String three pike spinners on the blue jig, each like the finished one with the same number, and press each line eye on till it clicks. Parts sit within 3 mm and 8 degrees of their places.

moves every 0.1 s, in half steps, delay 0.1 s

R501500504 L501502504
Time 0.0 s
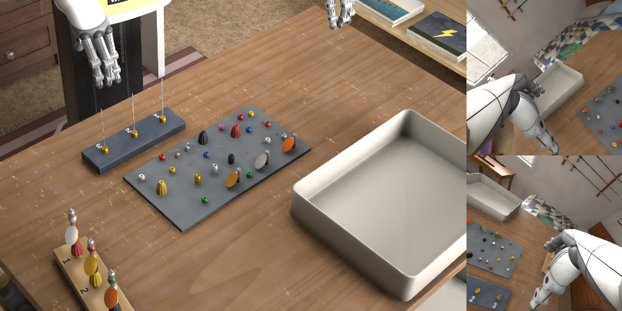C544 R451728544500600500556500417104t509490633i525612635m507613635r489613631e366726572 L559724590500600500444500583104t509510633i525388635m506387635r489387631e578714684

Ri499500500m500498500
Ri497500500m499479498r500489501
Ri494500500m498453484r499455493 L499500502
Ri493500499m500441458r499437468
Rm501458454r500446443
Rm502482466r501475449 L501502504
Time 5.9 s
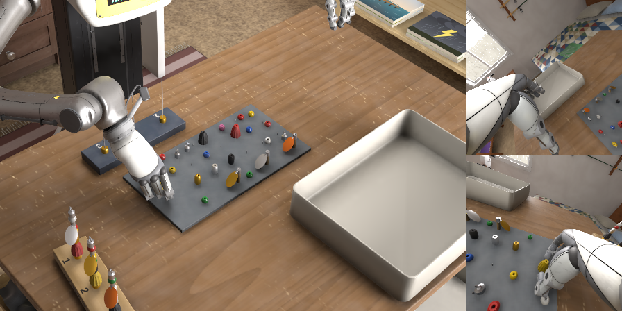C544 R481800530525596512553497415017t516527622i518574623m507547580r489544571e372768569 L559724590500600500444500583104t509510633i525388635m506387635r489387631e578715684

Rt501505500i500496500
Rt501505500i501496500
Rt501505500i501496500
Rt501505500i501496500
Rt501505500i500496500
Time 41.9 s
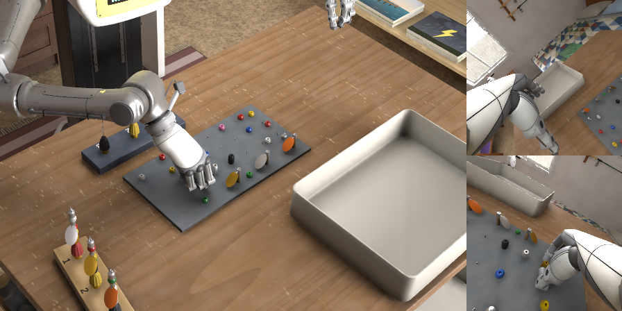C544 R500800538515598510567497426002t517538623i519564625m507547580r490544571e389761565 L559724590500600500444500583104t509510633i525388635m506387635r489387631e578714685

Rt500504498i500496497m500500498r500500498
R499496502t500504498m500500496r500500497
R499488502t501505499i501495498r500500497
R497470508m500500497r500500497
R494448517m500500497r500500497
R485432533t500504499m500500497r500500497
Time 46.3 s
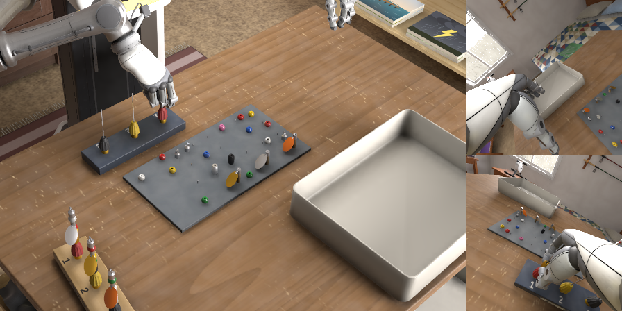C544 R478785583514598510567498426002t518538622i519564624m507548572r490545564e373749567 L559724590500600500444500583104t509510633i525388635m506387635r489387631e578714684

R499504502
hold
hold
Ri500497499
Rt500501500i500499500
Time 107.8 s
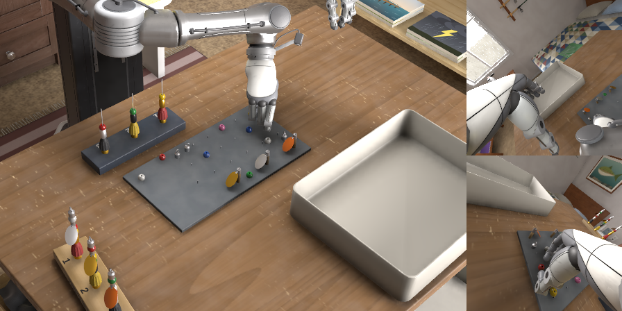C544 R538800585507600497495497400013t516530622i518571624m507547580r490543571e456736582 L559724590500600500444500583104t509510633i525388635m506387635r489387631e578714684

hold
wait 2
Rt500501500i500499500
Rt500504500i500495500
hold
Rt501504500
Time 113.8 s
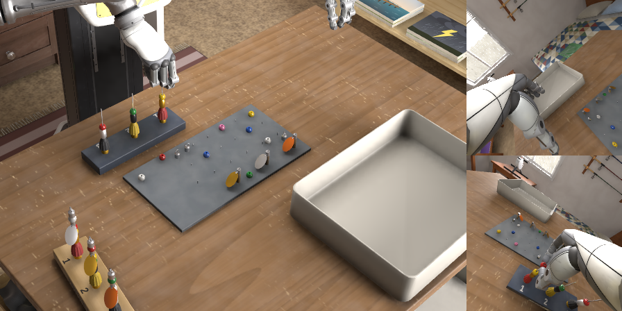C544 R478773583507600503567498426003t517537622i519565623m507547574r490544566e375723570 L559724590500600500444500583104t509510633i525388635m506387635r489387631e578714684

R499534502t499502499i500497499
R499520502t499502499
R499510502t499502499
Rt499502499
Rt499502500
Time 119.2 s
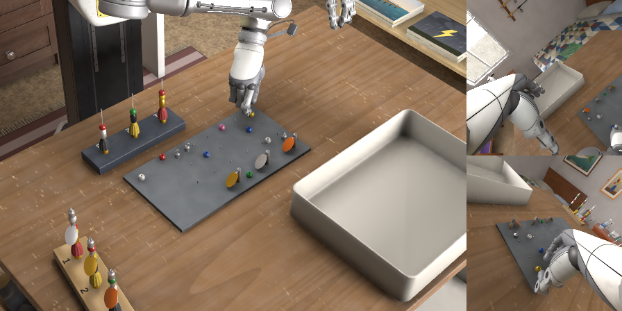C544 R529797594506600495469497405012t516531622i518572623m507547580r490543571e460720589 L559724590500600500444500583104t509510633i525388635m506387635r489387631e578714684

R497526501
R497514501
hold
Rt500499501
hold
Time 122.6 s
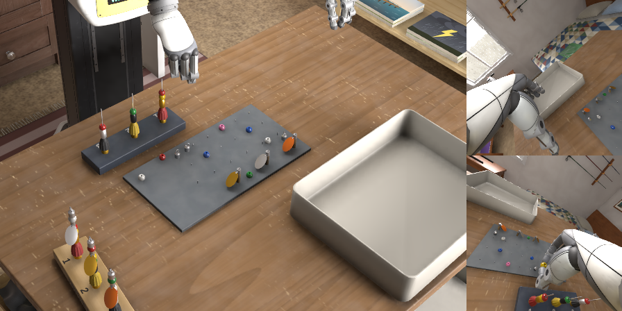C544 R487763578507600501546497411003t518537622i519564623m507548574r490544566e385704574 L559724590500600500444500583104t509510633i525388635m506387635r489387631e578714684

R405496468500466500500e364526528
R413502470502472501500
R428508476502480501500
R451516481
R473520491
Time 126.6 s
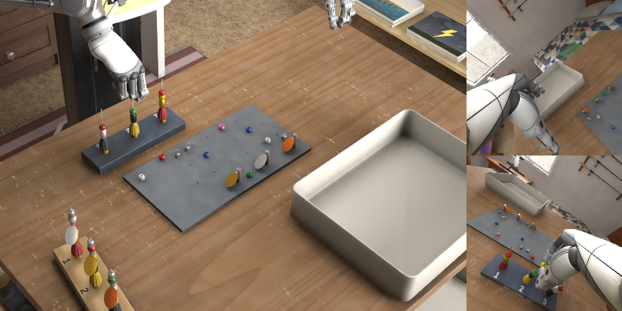C544 R463770569507600503567498426003t518537622i519564623m507548573r490544566e356712581 L559724590500600500444500583104t509510633i525388635m506387635r489387631e578714684

R501542503t499503499
R499534504t499503499
R499520504t499503499
Rt499503499
R501504503t499503499
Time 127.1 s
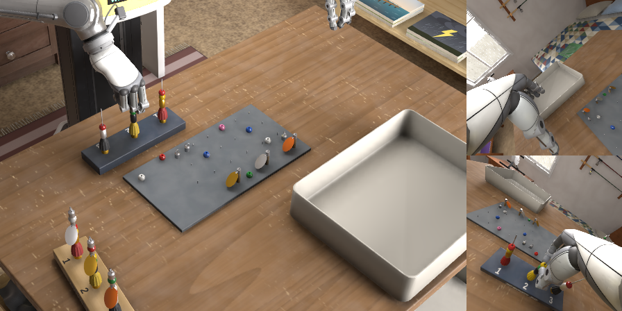C544 R463778569507600503567498426003t518537622i519564623m507548573r490544566e357715580 L559724590500600500444500583104t509510633i525388635m506387635r489387631e578714684

Rt499503499
Rt499503499
Rt499502499i500498499
Rt500501500i500499500
Rt500499500i500501500
hold
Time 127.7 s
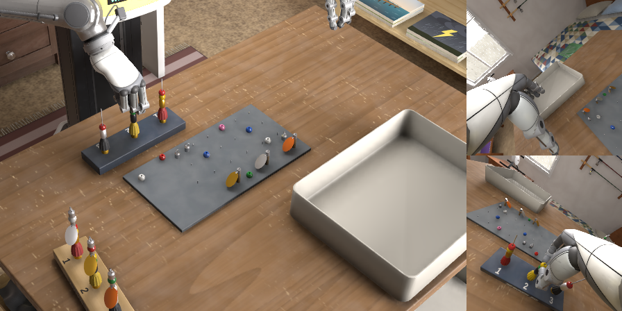C544 R463778569507600503567498426003t517537622i518565624m507548573r490544566e357715580 L559724590500600500444500583104t509510633i525388635m506387635r489387631e578714684

Rt500499500i500501500
Rt500499500i500501500
Rt500497500i500503500
Rt499495500i499505500m500500502r500500502
Rt499495500m500499504r500499504
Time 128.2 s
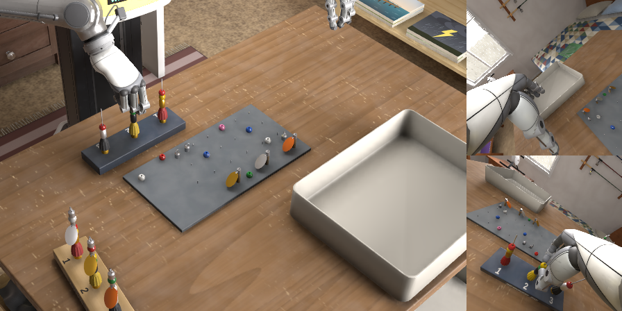C544 R463778569507600503567498426008t517534622i518568624m507548574r490544566e357715580 L559724590500600500444500583104t509510633i525388635m506387635r489387631e578714684

Rm500499505r500499504
R499500502m499500504r500499503
R499492502r500500502
R499480502m500500502
R501460503e499480508
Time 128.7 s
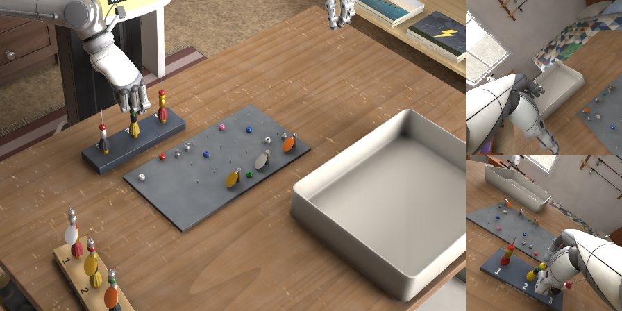C544 R463777569507600503567498426013t516530622i518571624m506547579r490543571e357715580 L559724590500600500444500583104t509510633i525388635m506387635r489387631e578714684

R503442499500502500500m500500501
R504442489500506500500
R505454474500512500500
R509482455500516500500
R512512441498520499500
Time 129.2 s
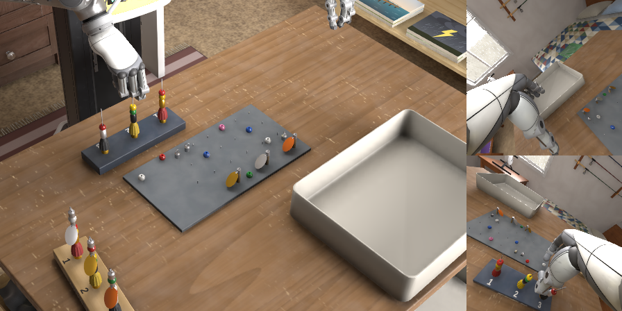C544 R465764563507600503561498421013t516530622i518571624m507547580r490543571e358711581 L559724590500600500444500583104t509510633i525388635m506387635r489387631e578714684

R513542431497526501500
R514562427498530499500
R515576431500532500500e549516472
R512584439498530499500
R510580453497524501500
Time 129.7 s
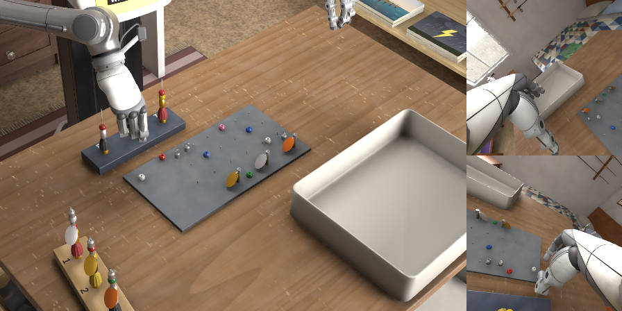C544 R468778546507600502540499408013t516530622i518571624m507547580r490543571e366714576 L559724590500600500444500583104t509510633i525388635m506387635r489387631e578714684

R507574467498518499500
R505560480498510499500
R502544494
R500524500
R499510502
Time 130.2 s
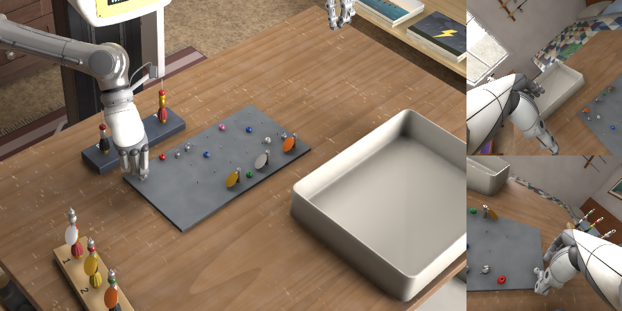C544 R469794538507600500530498405013t516530622i518571624m507547580r490543571e374721571 L559724590500600500444500583104t509510633i525388635m506387635r489387631e578714684

hold
hold
hold
R501510504
R503520505
R503530503
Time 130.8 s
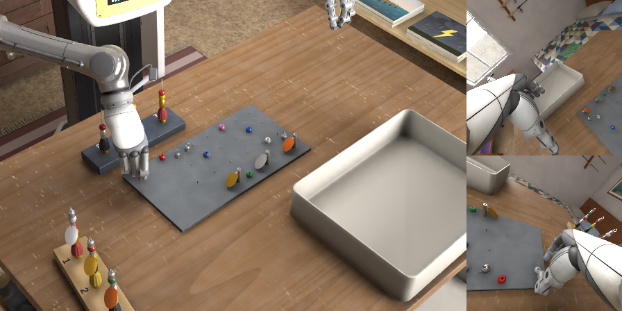C544 R470796539507600500530498405013t516530622i518571624m507547580r490543571e374722570 L559724590500600500444500583104t509510633i525388635m506387635r489387631e578714684

R503534503
R501526504
R499512502
R499504502
hold
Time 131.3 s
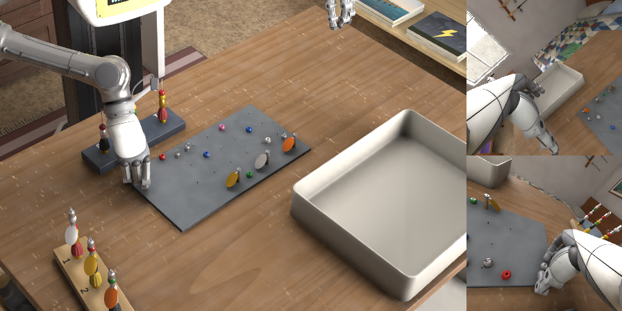C544 R470801539507600500530498405013t516530622i518571624m507547580r490543571e375724569 L559724590500600500444500583104t509510633i525388635m506387635r489387631e578714684

R499504502
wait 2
Rt500503500i500497500
Rt501505500i501495500
hold
Rt501505500i501495500
Rt501504500i500496500
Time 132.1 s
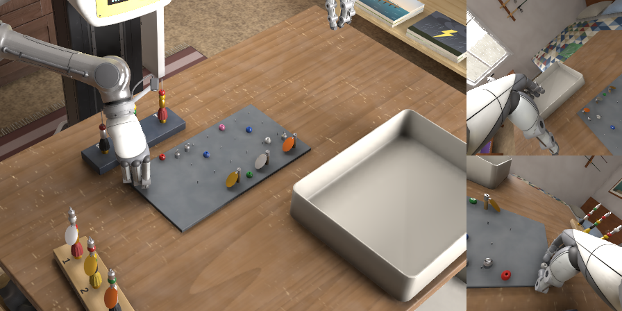C544 R470801539507600500530498405007t517534622i519567623m507547580r490543571e376725569 L559724590500600500444500583104t509510633i525388635m506387635r489387631e578715684

Rt501504500i500496500
Rt500501500i500499500
Rt500502499i500498499m500500499r500500499
R499500504t500502499m500500497r500500497
R499490504i500497499m500500496
R499470504r500500497
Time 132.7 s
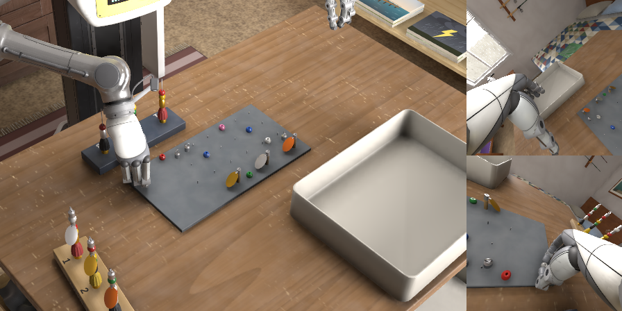C544 R470801539507600500530498405003t518537622i519565623m507547578r490544569e375724569 L559724590500600500444500583104t509510633i525388635m506387635r489387631e578715684

R499446504498496499500m500500497r500501498e490468511
R494424506500488500500r500501498
R487406513500478500500
R478400520500472500500
R468404527500468500500
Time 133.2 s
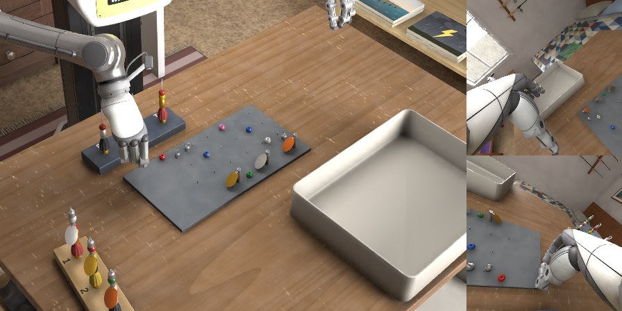C544 R469785540508600500538497408002t518537622i519564623m507547575r490545566e370718573 L559724590500600500444500583104t509510633i525388635m506387635r489387631e578714684

R456414538500466500500
R444428546502468501500
R438450551502472501500
R438474551502478501500
R452500541502488501500
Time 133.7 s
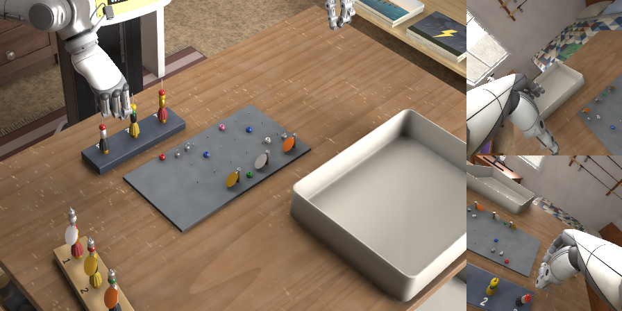C544 R456764550507600502563497422002t518537622i519564623m507547574r490545566e350714584 L559724590500600500444500583104t509510633i525388635m506387635r489387631e578714684

R472518526
R487522514502498501500
R496514505
hold
hold
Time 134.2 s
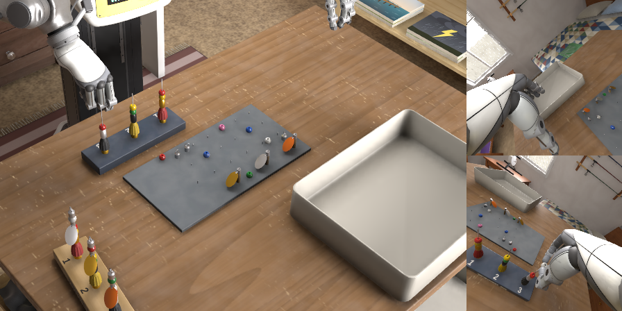C544 R449766556507600503567497426002t518537622i519564623m507547574r490545566e342715590 L559724590500600500444500583104t509510633i525388635m506387635r489387631e578715684

hold
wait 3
R501504504
hold
R499506504
R499508502
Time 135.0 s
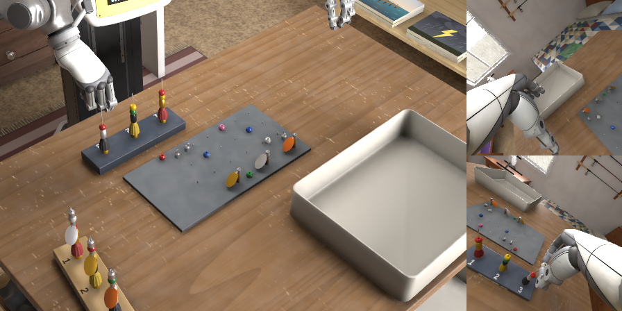C544 R449766556507600503567498426002t518537622i519564623m507547574r490545566e342715590 L559724590500600500444500583104t509510633i525388635m506387635r489387631e578715684

R501510503
R501510503
hold
R499504502
hold
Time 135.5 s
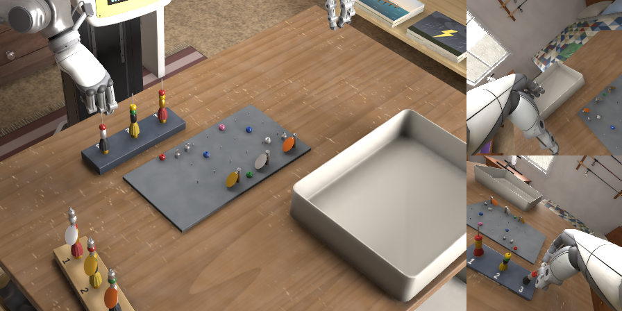C544 R449768556507600503567498426002t518537622i519564623m507547574r490545566e342716589 L559724590500600500444500583104t509510633i525388635m506387635r489387631e578715684

hold
hold
R501514504
R501530504
R501540503t499502499m500501499
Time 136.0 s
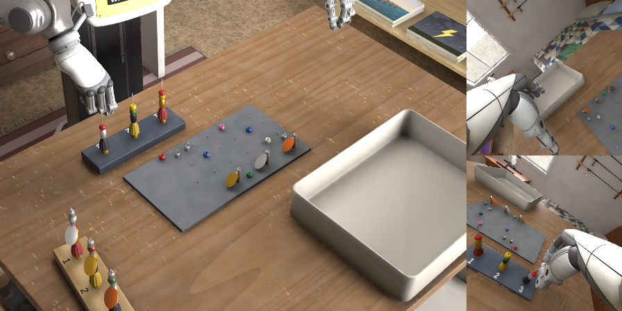C544 R449770556507600503567498426002t518537622i519564623m507547574r490545566e342717589 L559724590500600500444500583104t509510633i525388635m506387635r489387631e578715684

R499542502t499502499e506498496
R499534504t499502499e503498497
R501518504t499502500
R501510504t499502500
Rt499502500
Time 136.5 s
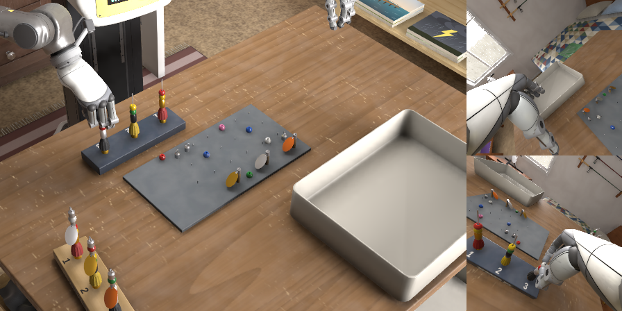C544 R449778556507600503567498426003t518537622i519564623m507548573r490545566e343717588 L559724590500600500444500583104t509510633i525388635m506387635r489387631e578714684

Rt499502499
R499500502t499502499
Rt499502499
Rt500501500i500499500
Rt500499500i500501500
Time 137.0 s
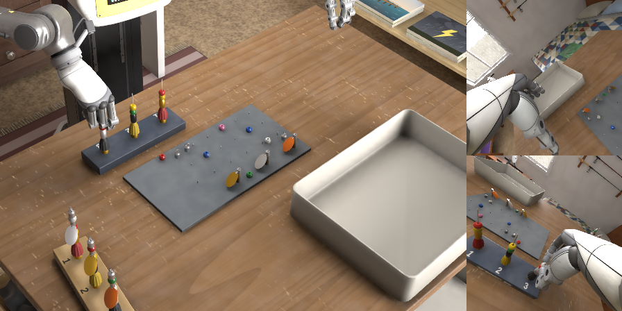C544 R449779556507600503567498426003t518537622i519564623m507548573r490545566e343717588 L559724590500600500444500583104t509510633i525388635m506387635r489387631e578714684

hold
Rt500499500i500501500
Rt500498500i500501500
Rt499497500i499503500
Rt499496500i499504500
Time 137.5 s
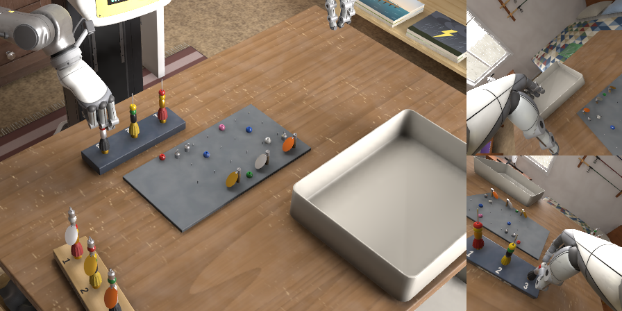C544 R449779556507600503567498426006t517535622i519566623m507548573r490545566e343717588 L559724590500600500444500583104t509510633i525388635m506387635r489387631e578714684

Rt499496500m500500503r500499502
Rm500499504r500499504
Ri500501500m500499505
R501490503r500500503
R501478503m500500502
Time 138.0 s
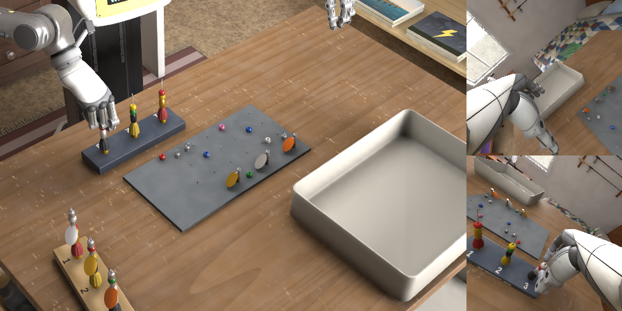C544 R449779556507600503567498426011t517531622i518570624m507547577r490543569e343717588 L559724590500600500444500583104t509510633i525388635m506387635r489387631e578714684

R501458504m500500502
R503444503
R520448503
R544462502
R576480500
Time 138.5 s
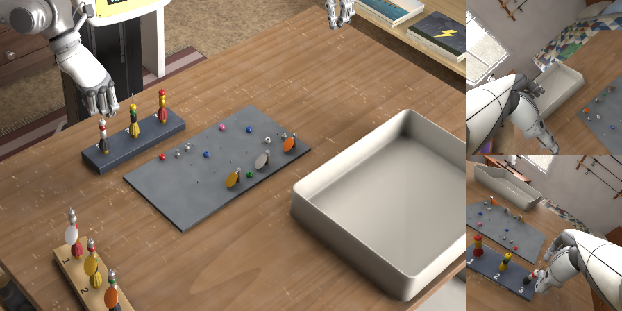C544 R450767556507600503567497426012t516531622i518571624m507546580r490544571e344715588 L559724590500600500444500583104t509510633i525388635m506387635r489387631e578714684

R600496498
R612508500e609484446
R612516500498502499500
R611520502
R611524502
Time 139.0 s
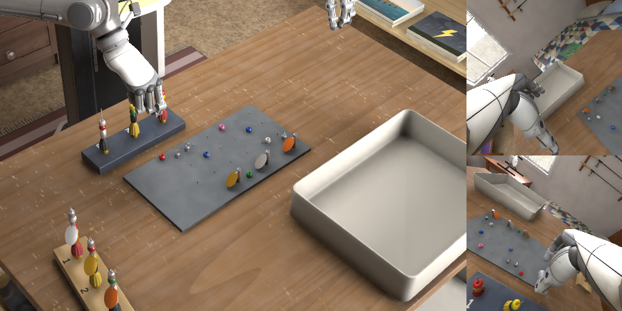C544 R479767555506600503567498426012t516531622i518571624m507546580r490544571e374712573 L559724590500600500444500583104t509510633i525388635m506387635r489387631e578714684

R610528499
R610532499
R608534499e612510487
R608534499
R608536499499502497500
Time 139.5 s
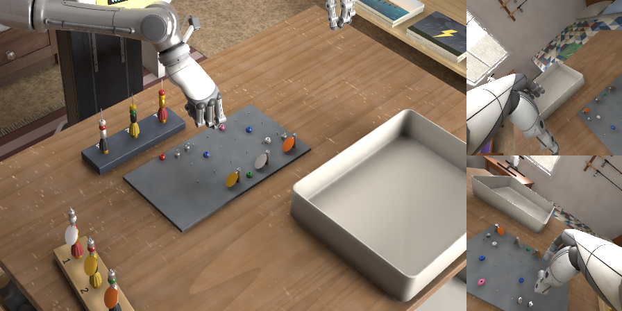C544 R506774554506600504567499425012t516531622i518571624m507546580r490544571e398714569 L559724590500600500444500583104t509510633i525388635m506387635r489387631e578714684

R604540499
R594542498
R579540497
R553536499
R530532500
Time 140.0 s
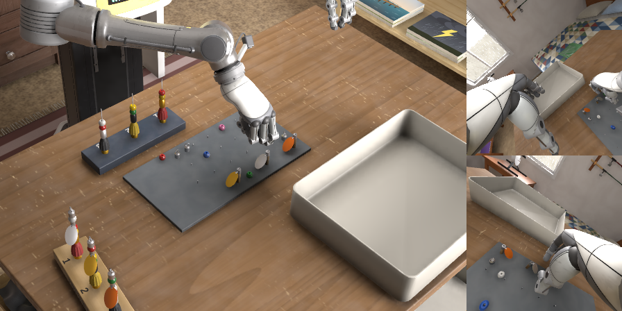C544 R534784554506600504566499425012t516531622i518571624m507546580r490544571e428723570 L559724590500600500444500583104t509510633i525388635m506387635r489387631e578714684

R511520499
hold
R497502501
R497502501498500499500
hold
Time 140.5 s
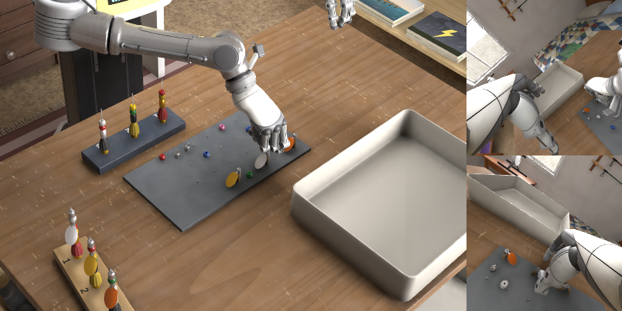C544 R537788554507600503566498425012t516531622i518571624m507546580r490544571e430725570 L559724590500600500444500583104t509510633i525388635m506387635r489387631e578714685

hold
hold
hold
R496500501
hold
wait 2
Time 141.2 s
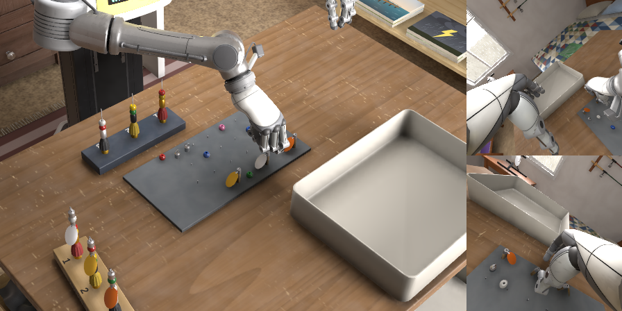C544 R536788553507600503566497425012t516531622i518571624m507546580r490544571e429724570 L559724590500600500444500583104t509510633i525388635m506387635r489387631e578714685

R499510504
R499518504
R499528504
R499532504
R499524502
R499512502
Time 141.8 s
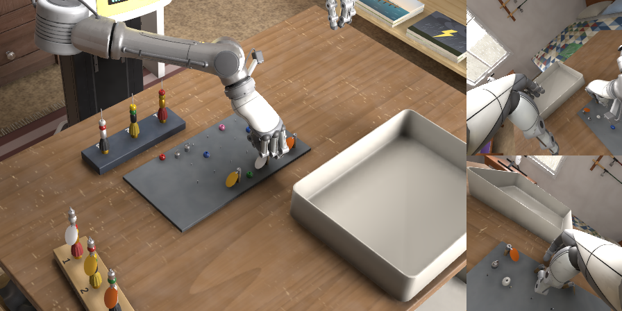C544 R537793554507600503566497425012t516531622i518571624m507546580r490544571e430727570 L559724590500600500444500583104t509510633i525388635m506387635r489387631e578714684

R497506501
hold
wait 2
Rt500503500i500497500
Rt501505500i501495500
hold
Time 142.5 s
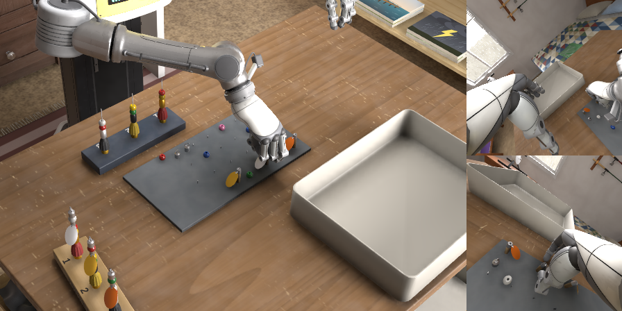C544 R537795554507600503566497425010t517532622i518570624m507546580r490544571e430728570 L559724590500600500444500583104t509510633i525388635m506387635r489387631e578714685

Rt501505500i501495500
Rt501504500i500495500
Rt501504500i500495500
Rt501504500i500495500
Rt501504501i500500499
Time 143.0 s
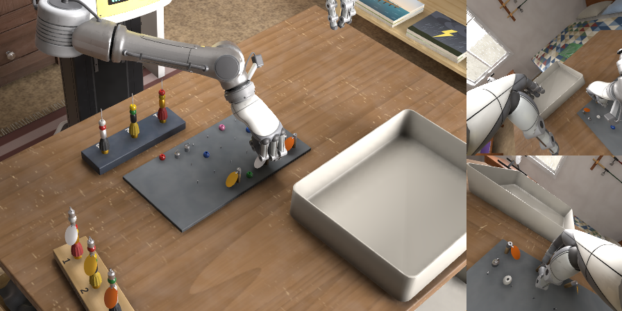C544 R537795554507600503566497425000t518539622i519563624m507546580r490544571e430728570 L559724590500600500444500583104t509510633i525388635m506387635r489387631e578714685

Rt500501500i500500499
Rt500502499i501496498m500501499r500500499
R497496501m500500497r500500498
R497488501m500500497r500500497
R494472504i500497499m500500497
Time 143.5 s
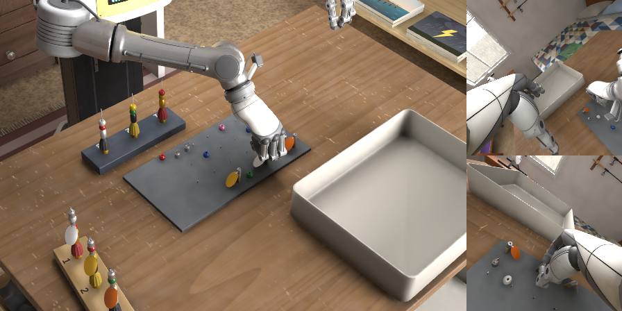C544 R537794554507600503566497425000t518540622i519562624m507547579r490544570e430728570 L559724590500600500444500583104t509510633i525388635m506387635r489387631e578714685

R484454509m500500497r500501498
R464442519
R441440531
R424442538
R414450543
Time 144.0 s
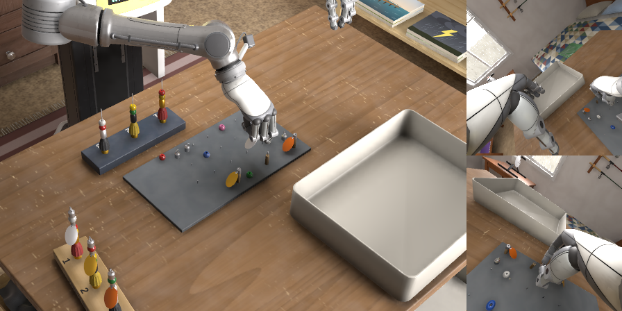C544 R530782557507600502566497425000t518540622i519562624m507547575r490545567e422720570 L559724590500600500444500583104t509510633i525388635m506387635r489387631e578714685

R409456543e420458505
R409460545e419460508
R408464547501498503500e418466510
R406468546
R406472546
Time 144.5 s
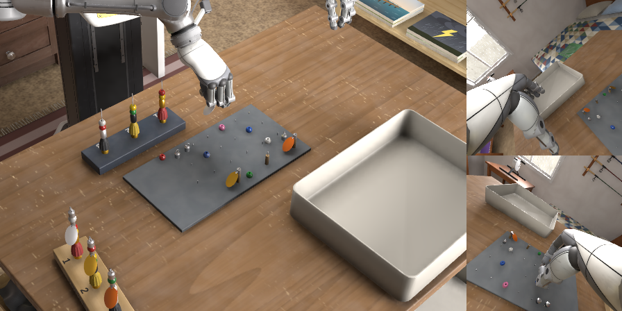C544 R506770569508600502566496425000t518540622i519562624m507547575r490545567e400709571 L559724590500600500444500583104t509510633i525388635m506387635r489387631e578714684

R406476546
R411482544
R421490539
R444500529
R464512519
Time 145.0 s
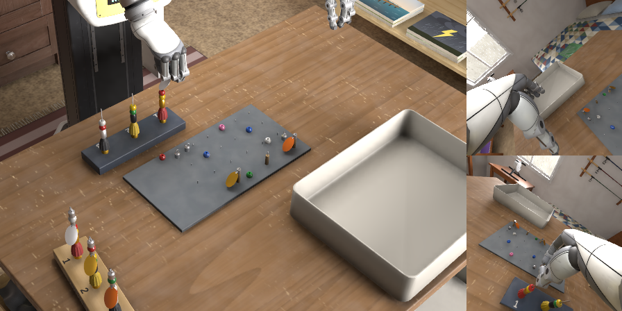C544 R482764580508600502567496425000t518540622i519562624m507547575r490545567e377705576 L559724590500600500444500583104t509510633i525388635m506387635r489387631e578714684

R482516511
hold
R499504502
hold
hold
